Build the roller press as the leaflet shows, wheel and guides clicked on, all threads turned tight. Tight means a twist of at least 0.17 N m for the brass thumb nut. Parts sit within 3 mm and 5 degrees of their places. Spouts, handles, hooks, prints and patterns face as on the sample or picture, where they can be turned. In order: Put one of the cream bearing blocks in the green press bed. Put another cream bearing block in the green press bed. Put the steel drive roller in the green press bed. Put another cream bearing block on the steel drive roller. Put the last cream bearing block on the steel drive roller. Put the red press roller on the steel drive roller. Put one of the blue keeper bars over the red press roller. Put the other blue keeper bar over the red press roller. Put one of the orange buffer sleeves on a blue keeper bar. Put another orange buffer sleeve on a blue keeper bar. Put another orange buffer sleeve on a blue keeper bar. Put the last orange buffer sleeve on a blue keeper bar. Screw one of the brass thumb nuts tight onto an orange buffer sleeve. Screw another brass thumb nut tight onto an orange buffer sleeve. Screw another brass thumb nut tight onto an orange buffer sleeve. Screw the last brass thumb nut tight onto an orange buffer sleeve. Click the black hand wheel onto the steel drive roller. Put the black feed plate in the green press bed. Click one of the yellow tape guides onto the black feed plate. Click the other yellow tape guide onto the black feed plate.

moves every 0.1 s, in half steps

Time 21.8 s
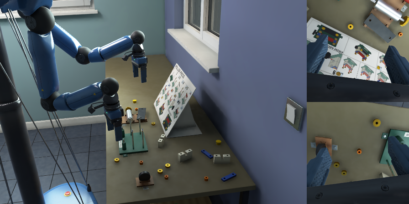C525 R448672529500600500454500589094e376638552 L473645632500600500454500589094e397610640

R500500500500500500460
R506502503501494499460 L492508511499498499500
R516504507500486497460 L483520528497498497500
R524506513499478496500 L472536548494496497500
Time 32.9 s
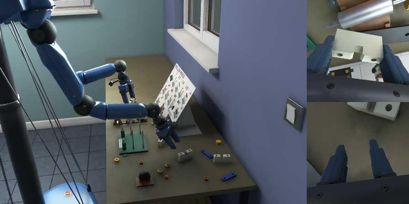C525 R519708561548588504454529416038e412645553 L456689648520598491542500591074e366644649

L510486442494536500500
L511484443493536499500
L511484443493536499500
L510484442493536499500
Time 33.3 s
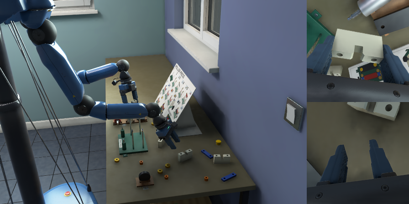C525 R519708561548588504454529416038e412645553 L459686635516597481565504576074e370642646

L511482441493536496500
L512484442493536496500
L512484442493534496500
L511484443491534494500
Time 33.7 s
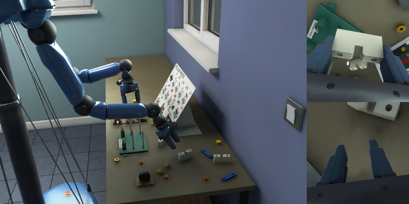C525 R519708561548588504454529416038e412645553 L461682622512595472584505554074e375639643

L511482443491536492500
L511482443491536492500
L511484443491534492500
L510486445491532492500
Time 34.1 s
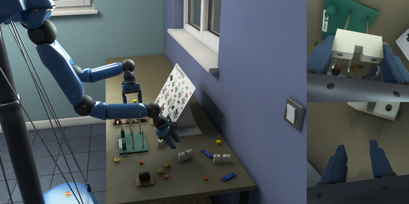C525 R519708561548588504454529416038e412645553 L464679609509593463596503529074e380636640

L508494455493526493500
L504512473496516496500
L501516487497508497500
L500508494
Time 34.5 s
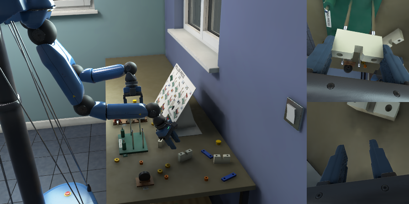C525 R519708561548588504454529416038e412645553 L465680602507591459599500515074e382634639

L500502500
hold
hold
hold
L497502500
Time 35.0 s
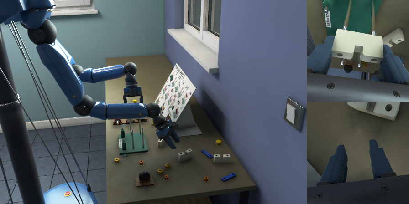C525 R519708561548588504454529416038e412645553 L465680602507591459599500515074e382634639

L497506500500498500500
L500508500
L500508500
L500508500
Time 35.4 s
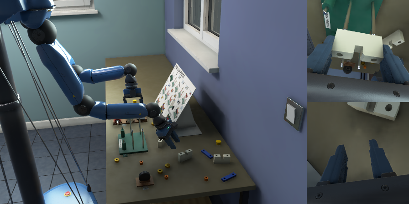C525 R519708561548588504454529416038e412645553 L465682602507591458599500516074e382635639

L500510500
L500510500
L497506500
L497502500
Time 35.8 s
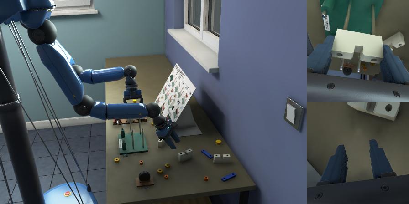C525 R519708561548588504454529416038e412645553 L465684602507591459599500516074e382635639

hold
L500502497
L501502499
L503502500
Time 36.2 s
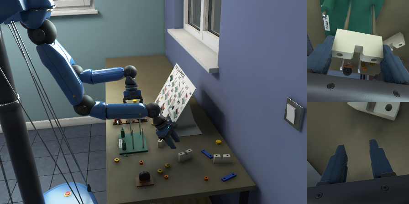C525 R519708561548588504454529416038e412645553 L465685602507591459599500516074e382635638

L503498503
L499498504
L497500503500500500500
L497504500
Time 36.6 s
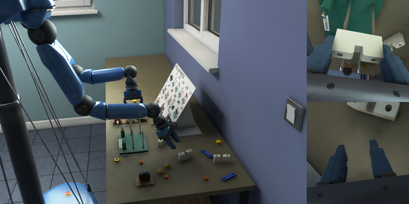C525 R519708561548588504454529416038e412645553 L465685602507591458599500516074e382635639

L499506499
L500502500
hold
hold
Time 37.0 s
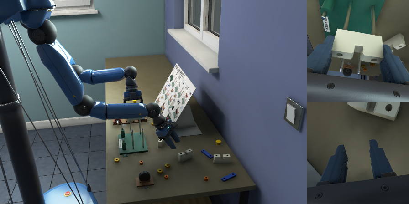C525 R519708561548588504454529416038e412645553 L465686602507591458599500516074e382635639

R499484499 L500516500
R499468499 L500536500
R500456500 L497544500
R500452500 L499546501
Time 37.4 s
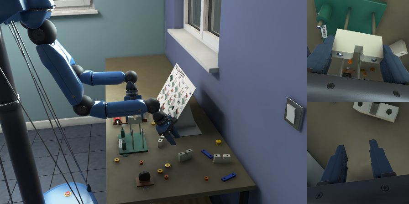C525 R519702561548588504454529416038e411645553 L465692602507591459599500516074e382635639

R500460500 L500548500
R500474500 L500548500
R500488500 L499548501
R500496500 L499546501
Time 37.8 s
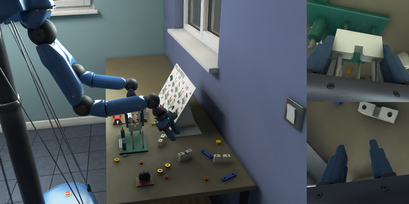C525 R519696560548588504454529416038e411645553 L465705602507591458599500516074e384634638

L500540500
L500532500500500500510
L500518500500500500509
hold
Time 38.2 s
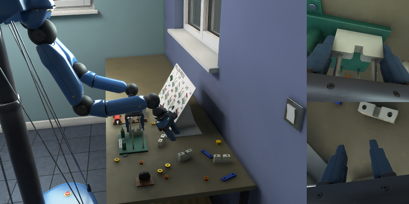C525 R519696561548588504454529416038e411645553 L465711602507591458599500516081e386632638

hold
L497496500
L497474500
L500448500
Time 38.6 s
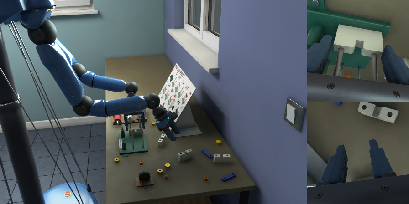C525 R519696560548588504454529416038e411645553 L465707602507591458599500516083e385633638

L500432500
L499422501
L496420507
L492428520501500501474
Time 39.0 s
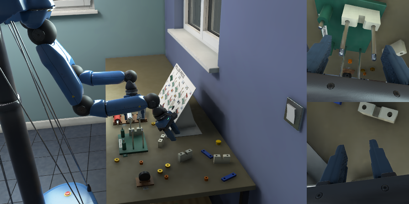C525 R519696560548588504454529416038e411645553 L465692603507591459599500516083e381635639

L481450548506500503500
L469476577509500503500
L461496594511500503500
L457506601513500501500
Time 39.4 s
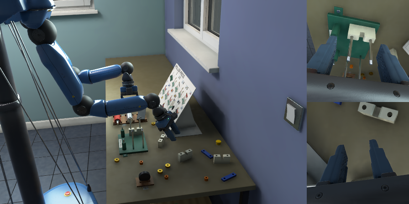C525 R519696560548588504454529416038e411645553 L459685618506593464599500516067e376639644

L458510602513500501500
L460512601511500503500
L460512601513500504500
L457510601514500503500
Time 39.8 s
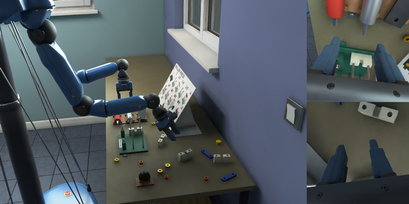C525 R519696560548588504454529416038e411645553 L448687644504597474599500517057e368643650

L458510602514500503500
L458510602511500503500
L458510602511500503500
L460510601514500503500
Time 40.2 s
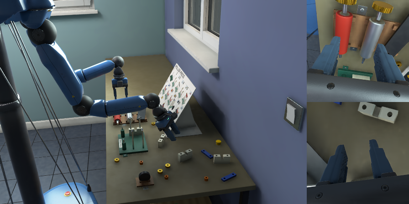C525 R519696561548588504454529416038e411645553 L440689663503598482599500517057e362645654

L458512602514500503500
L458510602514500503500
L460508601514500503500
L460508601513500501500
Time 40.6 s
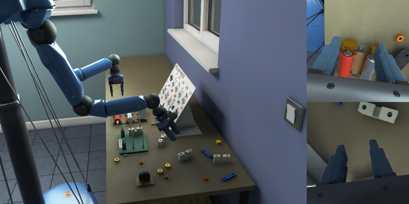C525 R519696560548588504454529416038e411645553 L430691689501600493599500517057e359645659

L460510598513500501500
L464512588511500503500
L476520561509500503500
L489526531
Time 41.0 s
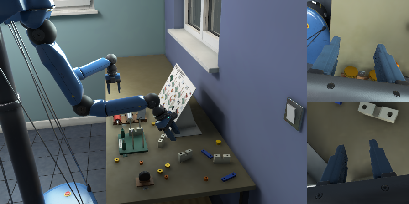C525 R519696561548588504454529416038e411645553 L424695705500600499599500517057e357645663

L496518510503500500500
hold
hold
hold
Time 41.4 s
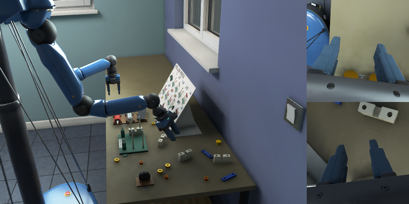C525 R519696560548588504454529416038e411645553 L423697706500600500599500517057e356645663

L500500500
B500494500
B501484500
B501472501
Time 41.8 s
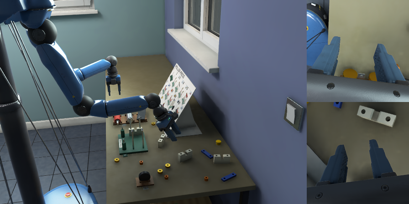C525 R520695558548588503454529416038e412645550 L425697703500600499599500517057e358645660

L504496493 B501462501
B501454501
B502449501
B502447501
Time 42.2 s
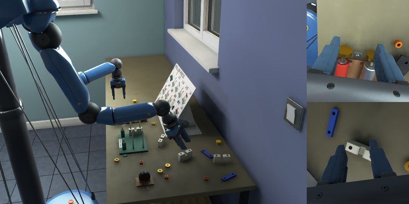C525 R531696539548588504454529416038e422645533 L435697684500600500599500517057e367645643

B502446501
B502447502
B502451502
B501458501
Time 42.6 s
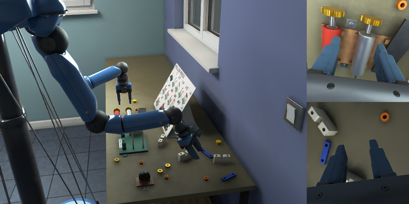C525 R543696519548588504454529416038e434645513 L446697664500600500598500518057e379645622

B501466500
B501475500
B500486500
hold
